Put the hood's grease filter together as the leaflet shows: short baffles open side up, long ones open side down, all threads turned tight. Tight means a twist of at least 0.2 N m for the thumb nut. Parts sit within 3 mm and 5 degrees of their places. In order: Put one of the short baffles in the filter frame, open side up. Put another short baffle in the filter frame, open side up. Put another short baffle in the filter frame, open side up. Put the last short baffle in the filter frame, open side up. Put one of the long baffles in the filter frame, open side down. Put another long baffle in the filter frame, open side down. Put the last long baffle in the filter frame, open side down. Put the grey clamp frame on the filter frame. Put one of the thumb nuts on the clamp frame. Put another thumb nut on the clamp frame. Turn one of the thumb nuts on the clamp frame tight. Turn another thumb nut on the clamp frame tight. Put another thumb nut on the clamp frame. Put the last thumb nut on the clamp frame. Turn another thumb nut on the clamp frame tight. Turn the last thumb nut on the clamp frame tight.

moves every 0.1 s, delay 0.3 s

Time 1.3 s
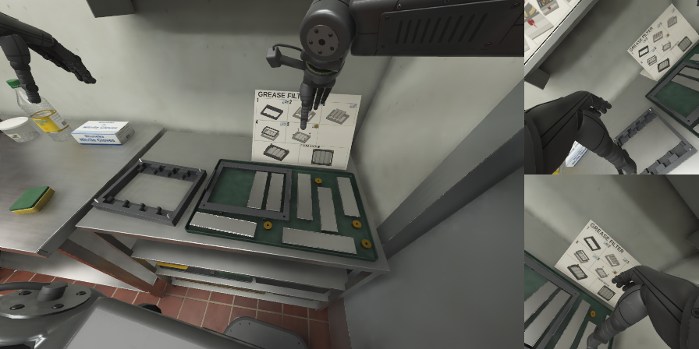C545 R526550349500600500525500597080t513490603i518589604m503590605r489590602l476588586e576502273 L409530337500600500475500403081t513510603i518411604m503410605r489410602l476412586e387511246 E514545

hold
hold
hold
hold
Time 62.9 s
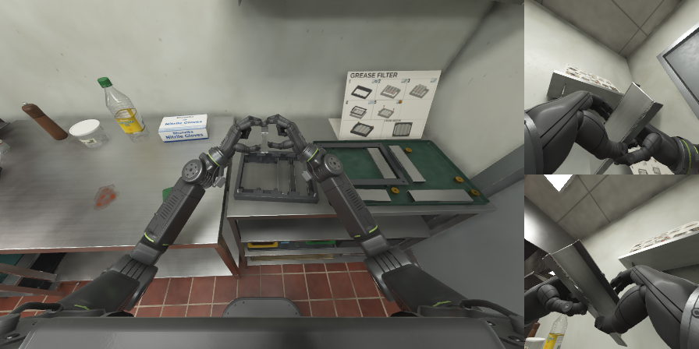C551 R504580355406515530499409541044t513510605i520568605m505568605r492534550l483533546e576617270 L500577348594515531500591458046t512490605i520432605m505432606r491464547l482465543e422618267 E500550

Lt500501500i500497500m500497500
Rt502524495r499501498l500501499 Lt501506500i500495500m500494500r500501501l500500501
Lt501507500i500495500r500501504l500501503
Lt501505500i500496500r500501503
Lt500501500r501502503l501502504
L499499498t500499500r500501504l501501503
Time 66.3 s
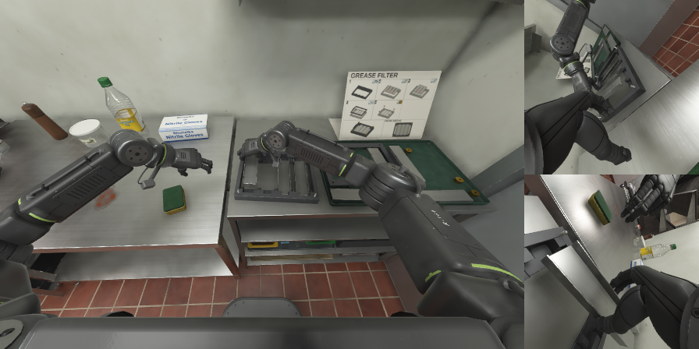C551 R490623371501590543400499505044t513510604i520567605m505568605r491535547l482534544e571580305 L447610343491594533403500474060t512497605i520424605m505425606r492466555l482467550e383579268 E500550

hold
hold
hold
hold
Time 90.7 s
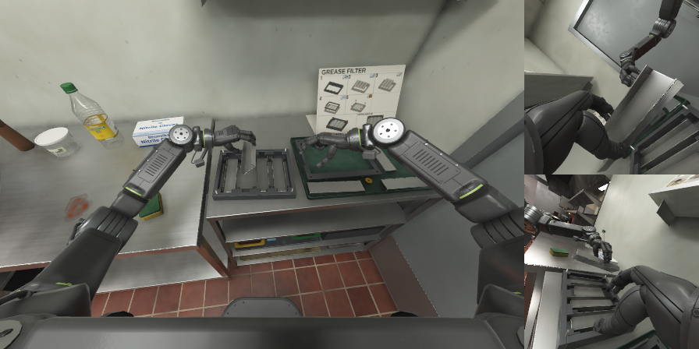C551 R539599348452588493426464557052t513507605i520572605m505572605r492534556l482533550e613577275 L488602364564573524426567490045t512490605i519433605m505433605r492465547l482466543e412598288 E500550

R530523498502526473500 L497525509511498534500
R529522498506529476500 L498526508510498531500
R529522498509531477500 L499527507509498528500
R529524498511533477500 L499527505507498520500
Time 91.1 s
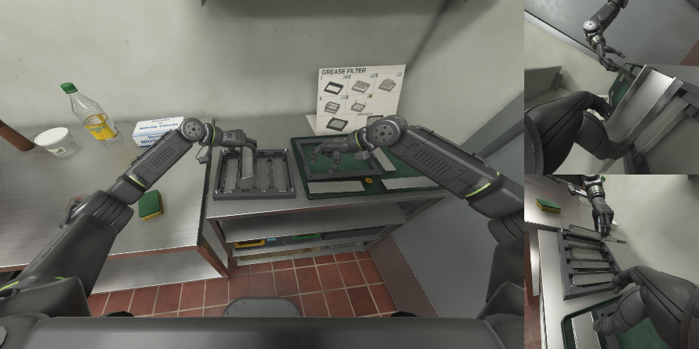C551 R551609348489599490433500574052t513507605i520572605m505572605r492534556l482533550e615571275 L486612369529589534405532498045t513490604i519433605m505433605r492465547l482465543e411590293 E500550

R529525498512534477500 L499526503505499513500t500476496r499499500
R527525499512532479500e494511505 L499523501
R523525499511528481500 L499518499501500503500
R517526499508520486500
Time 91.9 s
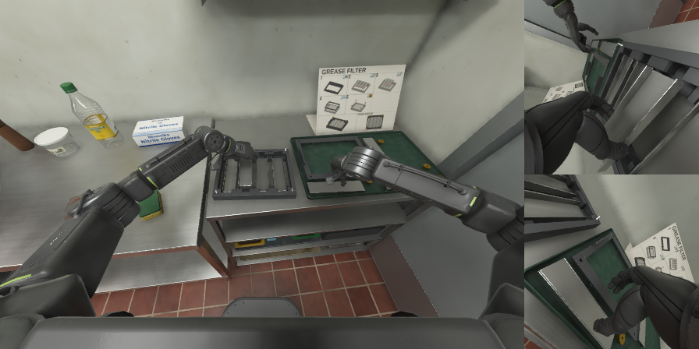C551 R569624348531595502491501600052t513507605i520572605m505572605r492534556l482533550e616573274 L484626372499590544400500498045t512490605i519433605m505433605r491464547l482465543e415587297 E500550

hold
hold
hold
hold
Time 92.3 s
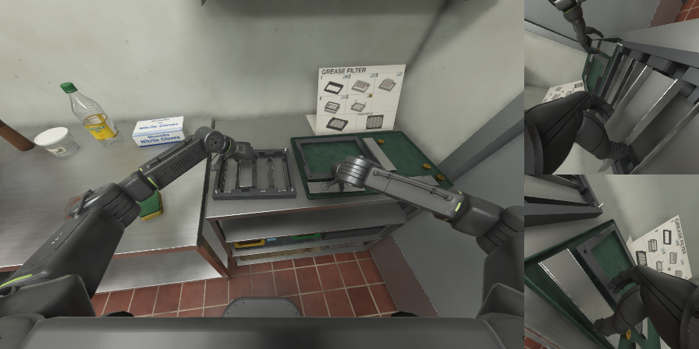C551 R570630348534594501495500600052t513507605i520572605m505572605r492534556l482533550e614576275 L484627372499590544400500498045t512490605i519433605m505433605r491464547l482465543e415588297 E500550

R499506500 L500499499498500500500
R498513501 L500499500496500500500
R498515501 L500502500
R499513501 L500505500
R499508500 L500510499
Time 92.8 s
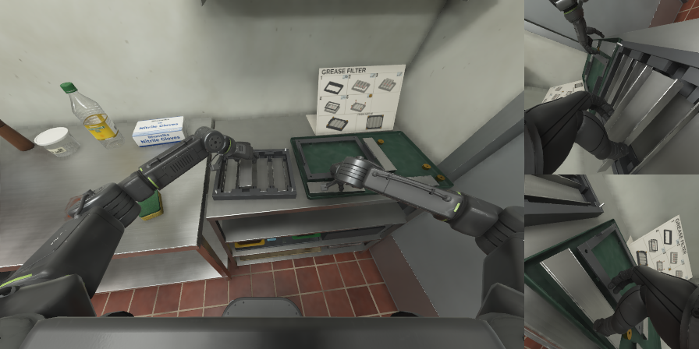C551 R570631348534594501495500600052t513507605i520572605m505572605r492534556l482533550e614577275 L484627372499590544400500498045t512490605i519433605m505433605r491464547l482465543e415588297 E500550

R499505499 L499512498
L499511497499500500500
R500501499 L499508497
R500500501 L500506497498500500500
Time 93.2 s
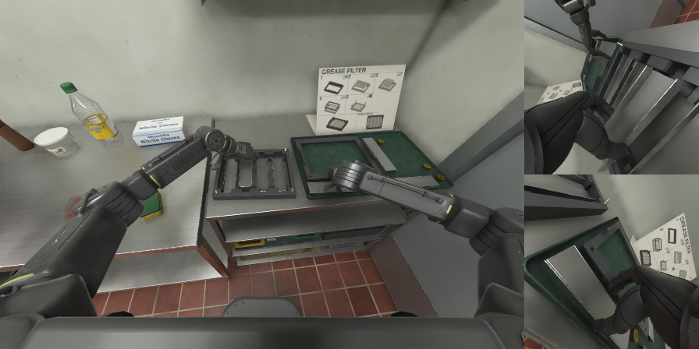C551 R570635349534594501495501600052t513507605i520572605m505572605r492534556l482533550e613579275 L485628372499591541400500498045t512490605i519433605m505433605r491464547l482465543e416588297 E500550

R500500502 L500505497498500500500
L500507498497500500500
R499499501 L500509499496500500500
R499497500 L500511500495500500500
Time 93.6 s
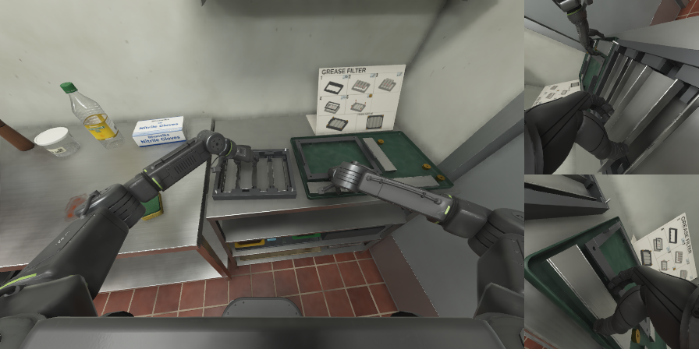C551 R570636349534594501495500600052t513507605i520572605m505572605r492534556l482533550e612579275 L484631372499592540400500498045t512490605i519433605m505433605r491464547l482465543e417589297 E500550

R499495500 L500512500494500500500
R500494498 L499512500495500500500
R500496496 L499510500496500499500t502482497i500509499m500509499
R500500496 L499507500497500500500t501494500i500503500m500503500
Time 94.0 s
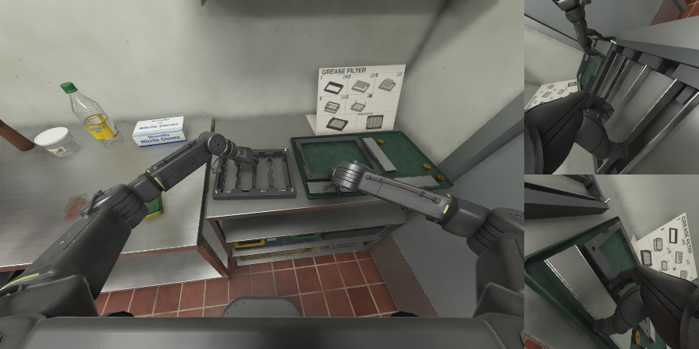C551 R570636350534594501495500600052t513507605i520571605m505572605r492534556l482533550e612579276 L485634372499593536400500498045t512490605i519433605m505433605r491464547l482465543e419590297 E500550

R500504497 Lt500501500i500499500m500499500
R500506498 Lt500501500
R499506499 L498500499t500501500i500498500m500498500
R499506499 L498500499500500500500t500502500i500498500m500497500
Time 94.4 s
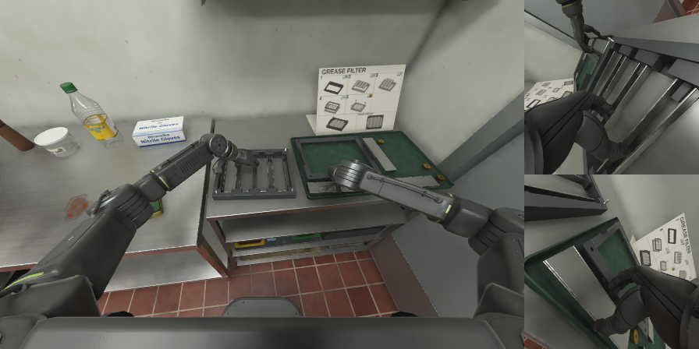C551 R570635349534594501495500600052t513507605i520572605m505572605r492534556l482533550e612579275 L485638372499595531400500498045t512491605i520433605m505433606r491464547l482465543e421590298 E500550

R499506499t500502500i500497500m500497500 Lt500503500i500496500m500496500
Rt500500499i500495500m500495500 Lm500496500
Rt500499500i500495500m500495500 Lt500503500i500498500m500496500
Rt500499500i500495500m500498500
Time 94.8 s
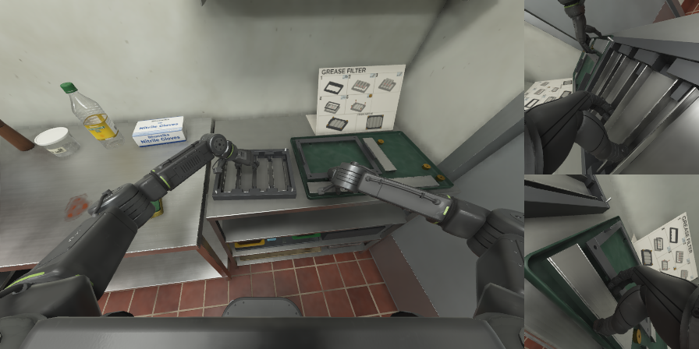C551 R570637349534594501495500600052t512507605i520572605m505572605r492534556l482533550e612580275 L484638372499595531400500498050t512493605i520431605m505431605r491464547l482465543e422590298 E500550

Rt500506500i500499500m500498500
Rt501516499i499495500m500495499r500500498l501501498 Lt500504499m500497500
Rt502524496i499491499m500491498
R500501499t502524496i499489499m500489498r500500497 Lm500497500
Rt502524495i499487498m500487497l500500498 Lt499505500
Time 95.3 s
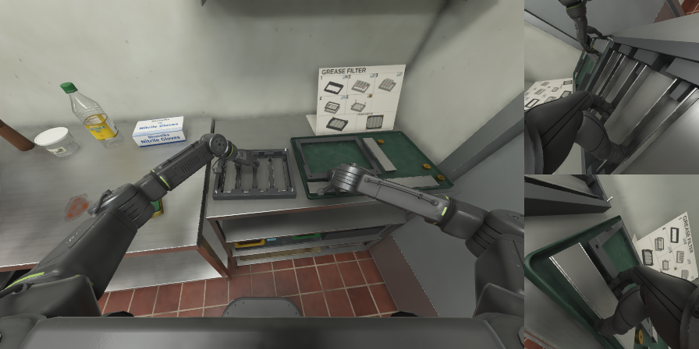C551 R570638349534594502495500600048t512507604i520567605m505568605r492534556l482533550e612580275 L484638372499595531400500498053t512494605i520428605m505429605r491464547l482465543e422590298 E500550

Rt502523496r500500498l500500498 Lm500496500
Rr500500498 L499499499t499506500
Rr499500498l500500498 L499494499
L499487499
Rr500500498l500500498 L498478499t500506499
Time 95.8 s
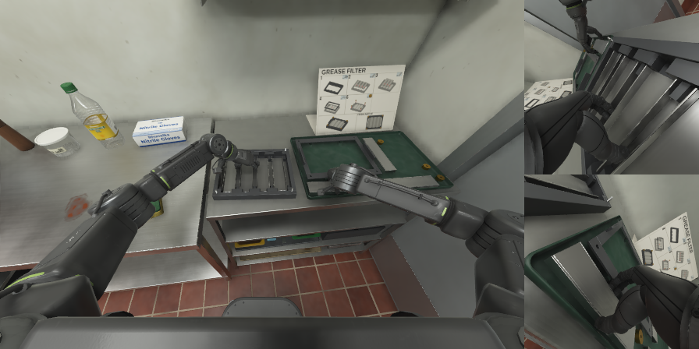C550 R570638349534594502495500600044t512511605i520568605m505568605r492534552l482533547e612580275 L484638372499595531400500498054t512494605i520428605m505428605r491464547l482465543e422590298 E500550

L496469497m500502500
Rr500501498l500501498 L489464490500498500500e479485498
R500500499 L480462481501496500500t501500500m500503500r500501501l500500501
R500495499 L466465469501493500500t501496501
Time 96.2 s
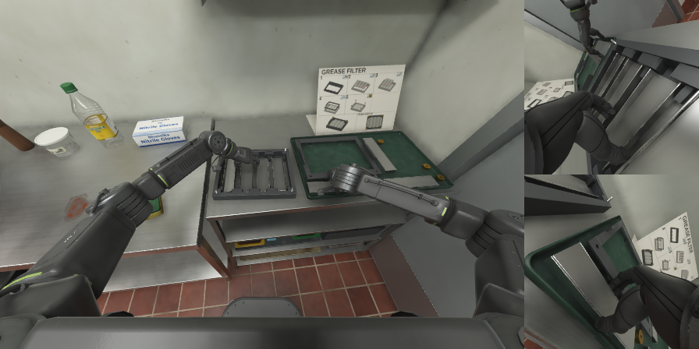C551 R570638349534594502495500600044t512510605i520568605m505568605r492534550l482534545e612580275 L484634372499595531400500498058t511497604i520428605m505425605r491464547l482465543e421589299 E500550

R499488499 L454468459501491500500t501494501r500502505l501502504
R499475499m500488497r500501499l500501499 L446470452501490500500r500501504l501503504
R498464499 L443471449501489500500l501502505
R492460500499496500500e502485506 L445473450502490500500r500499503
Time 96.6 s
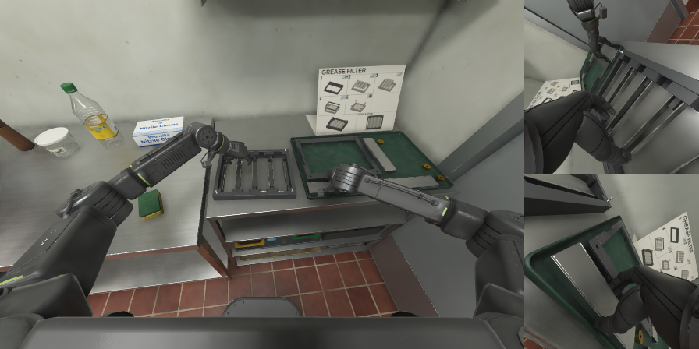C551 R570638349534594501495500600044t513510605i520568605m505567605r492534548l482534543e612580275 L477623366497595532400499493057t512498604i520428605m505428605r491465548l481465543e412585296 E500550

R483463502497490499500e498484512 L450476454501490500500r500499503
R467473507494480499500 L459481462501492500500l500500501
R451482511491471498500 L469485471500494500500l500500501
R441489513490465498500 L480491482r500501501l500500501
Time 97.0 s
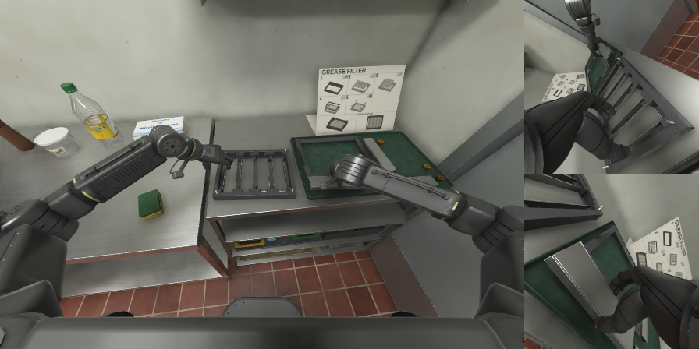C551 R569628349534594502493501600044t513510605i520568605m505567605r492535547l482535543e613577275 L460615352494594533402500482054t512494605i520428605m505428605r491466553l482467548e392581282 E500550

R436493514490462498500
R436495513492461499500t500524495r500501499 L496498495
R436495513495460500500 Lr500500501
R435495512498460502500 L500499498
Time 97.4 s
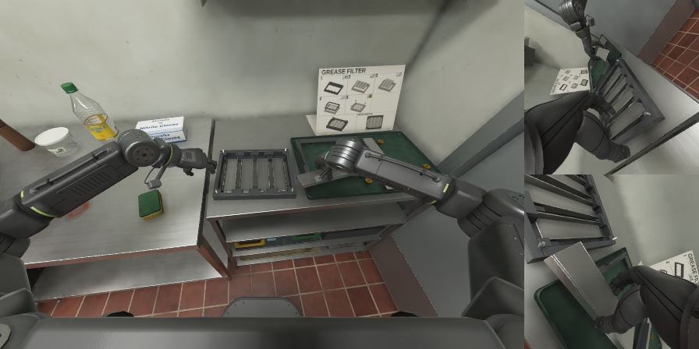C550 R555622353535593503464510593044t513510605i520568605m505567605r492535547l482535543e609575283 L451610343491594534403500475054t512494605i520428605m505428605r491466555l482467550e382575271 E500550

R435494512500460503500
R434495512502461504500e465499525
R434495513504461504500e464500523
R431496513508461505500e462500522
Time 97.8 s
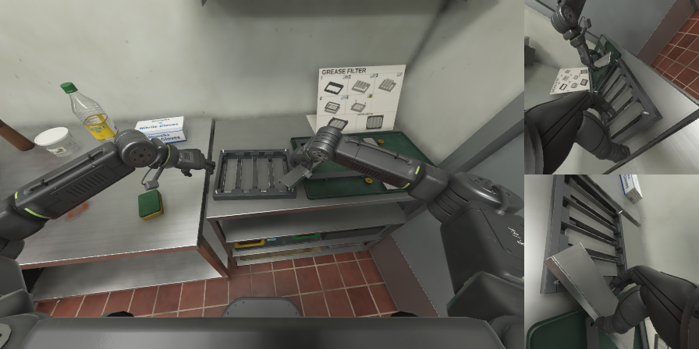C551 R535621357533594512429516569044t512510604i520568605m505568605r492536547l482535542e600575292 L450610343491594533403500475054t512494605i520428605m505428605r491466556l482467550e381574269 E500550

R430496513511461507500
R433498513512463508500
R441501511512468508500
R457509508509477506500
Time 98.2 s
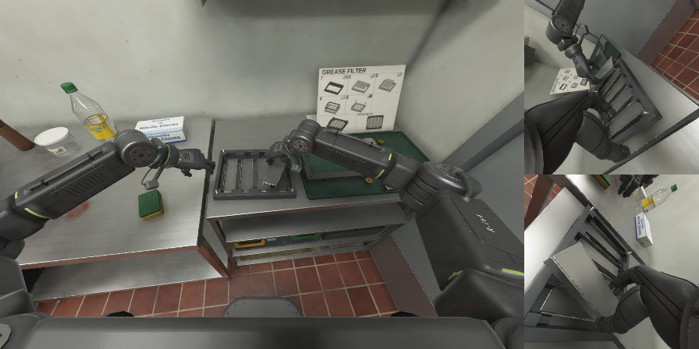C551 R513620362521594527407511534044t512510604i520567605m505568605r492536547l482535542e589575300 L450610343491594533403500475054t512494605i520428605m505428605r491466556l482467550e381574269 E500550

R473516505507485504500
R487519502
R496517500t502524495
hold
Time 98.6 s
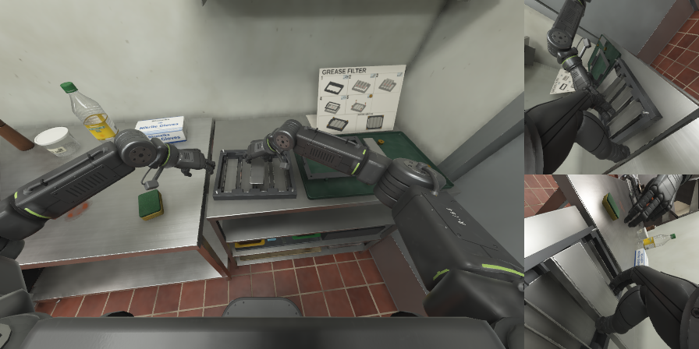C551 R495621366502591542400502502044t512510604i520567605m505568605r492536547l482535542e577577304 L450610343491594533403500475054t512494605i520428605m505428605r491466556l482467550e382574269 E500550

hold
R501501499
hold
hold
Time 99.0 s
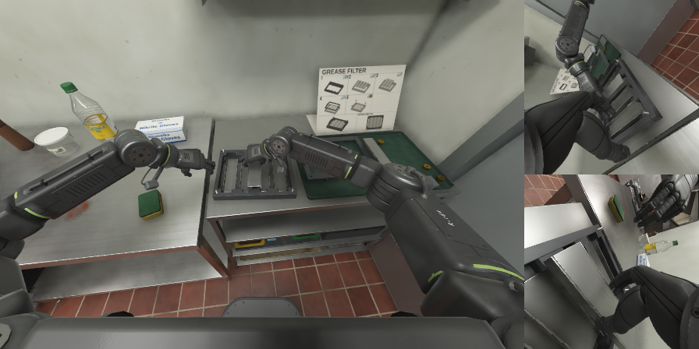C551 R493626367499590544400500498044t512510604i520567605m505568605r492536547l482535542e574580304 L450610343491594533403500475054t512494605i520428605m505428605r491466556l482467550e382574269 E500550

hold
hold
R501499498
R502499498 L502499499
hold
hold
L502499499
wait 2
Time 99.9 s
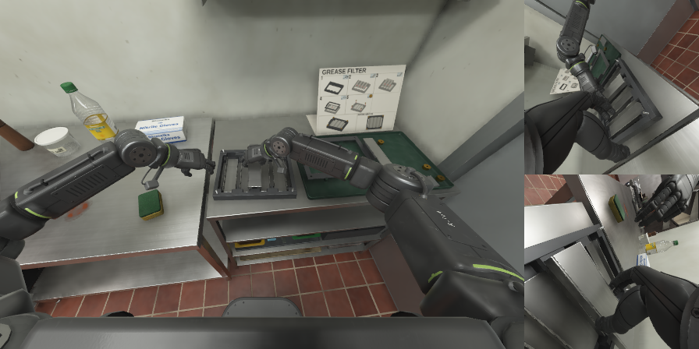C551 R493626367499590544400500498044t512510604i520567605m505568605r492536547l482535542e574580304 L450610343491594533403500475054t512494605i520428605m505428605r491466556l482467550e382574270 E500550

Rt503524495
hold
R502499498501500501500
R502500498502500502500
R502502498
R501505498
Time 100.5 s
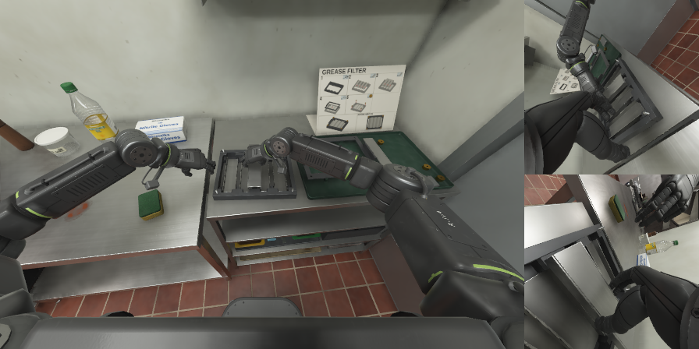C551 R493626367499590544400500498044t513510604i520568605m505567605r492536547l482535542e574580304 L450610343491594533403500475054t512494605i520428605m505428605r491466556l482467550e382574270 E500550

R501508499
R501510499
R501509498499500500500
R501507496
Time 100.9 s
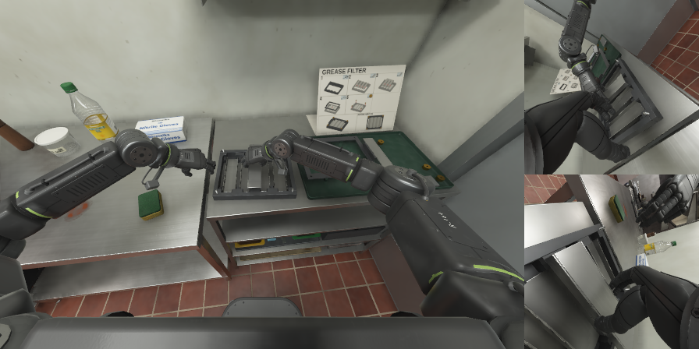C551 R493627367498589545400499498044t513510604i520568605m505567605r492536547l482535542e575581303 L450610343491594533403500475054t512494605i520428605m505428605r491466556l482467550e382574270 E500550

R501506496498500500500t500524495
R501505497497500500500
R501506498496500500500
R500506499496500500500
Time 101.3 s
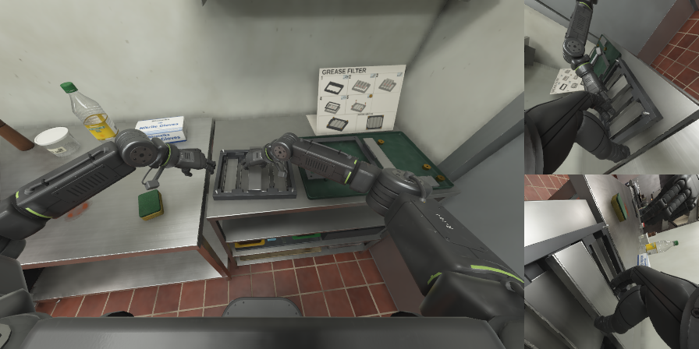C551 R493630367498589545400499498044t513510604i520568605m505567605r492536547l482535542e574583303 L450610343491594533403500475054t512494605i520428605m505428605r491466556l482467550e382574270 E500550

R501506500496500500500
R501507500496500500500
R501506500496500500500
R501506500496500500500t502518497i500491499m499491498
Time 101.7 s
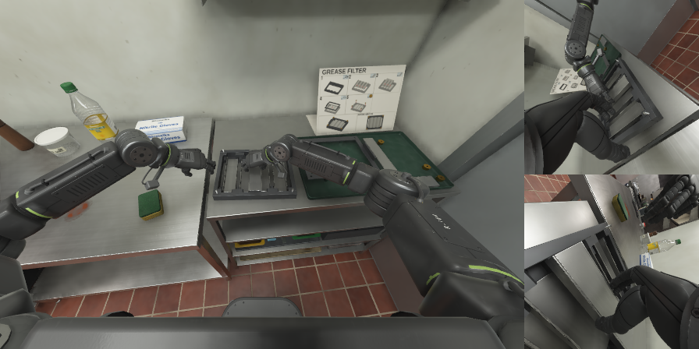C551 R493632366498591541400499498044t512510604i520567605m505568605r492536547l482535542e573583303 L450610343491594533403500475054t512494605i520428605m505428605r491466556l482467550e382574270 E500550

R501504500497500500500t500506500i500497500m500497500
Rt500499500i500501500m500501500
Rt500499500i500501500m500501500
R501500499t500499500i500502500m500502500
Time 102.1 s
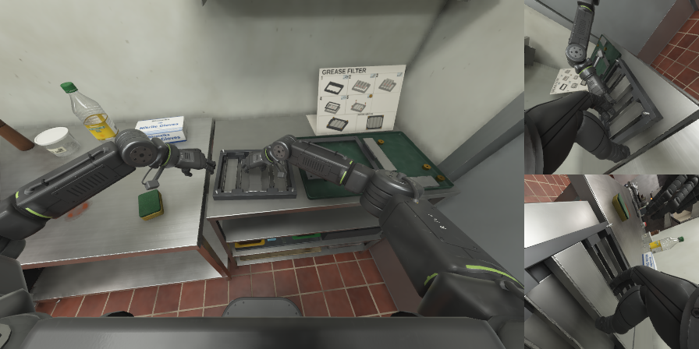C551 R493635367498593537400499498044t512510604i520567605m505568605r492536547l482535542e571584303 L450610343491594533403500475054t512494605i520428605m505428605r491466556l482467550e382574270 E500550

Rt500498500i500502500m500502500
Rt500497500i500504500m500504500
Ri500503500m500503500
Ri500501500m500501500r500499501l500499501
Rr500498505l500498504
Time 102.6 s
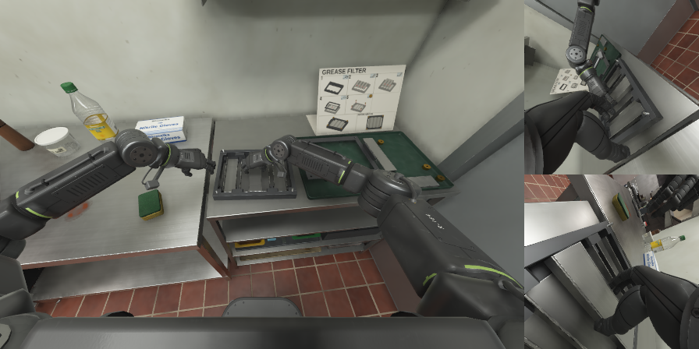C551 R493636367498593536400499498050t512507605i520570605m505570605r492536547l482535542e571584303 L450610343491594533403500475054t512494605i520428605m505428605r491466556l482467550e382574270 E500550

Rt501501500r500499504l500499503
R502499499r500499503l501499505
Rr500499505
Rr500499504
Rr500500504l500499502
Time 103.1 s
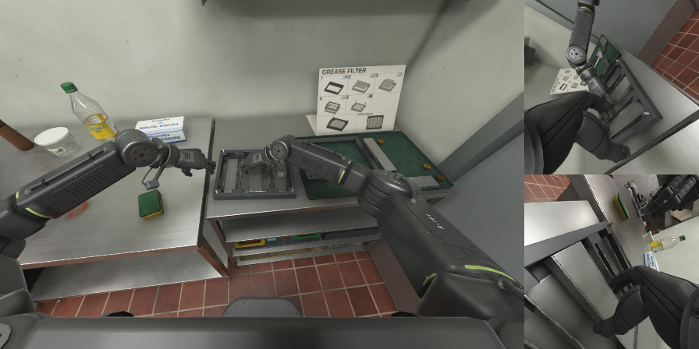C551 R493636367498593536400499498054t512505604i520572605m505572605r492535549l481534545e570584303 L450610343492594533403500475054t512494605i520428605m505428605r491466556l482467550e382574270 E500550

Rl500500501
R501498498l500500501
R501494498l500500501
R501487498
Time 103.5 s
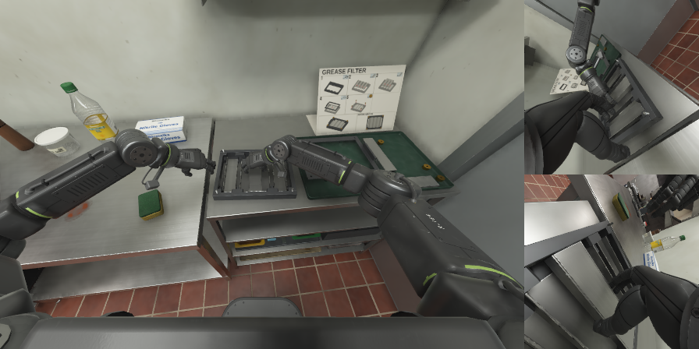C551 R493636367498593536400499498053t513506604i520572605m505572605r492534555l482533549e571584303 L450610343491594533403500475054t512494605i520428605m505428605r491466556l482467550e382574270 E500550

R502478499
R504470499500501500500
R515469498499504500500e517483502
R529472496498509500500
R549480495498514500500
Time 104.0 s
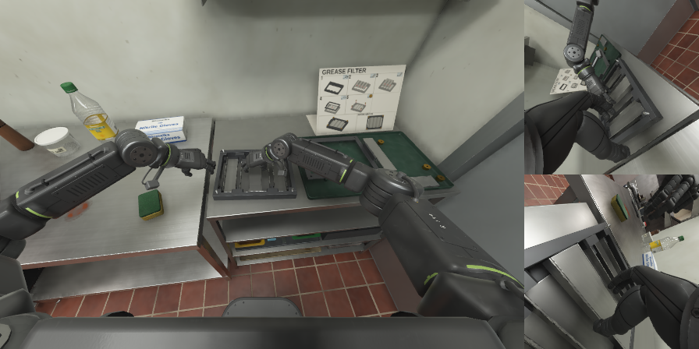C551 R494633367498593536400499498053t513506604i520572605m505572605r492534556l482533550e571583304 L450610343491594533403500475054t512494605i520428605m505428605r491466556l482467550e382574270 E500550

R564489493497519500500
R575495493497522500500
R578498492496523499500
R577499493496523499500
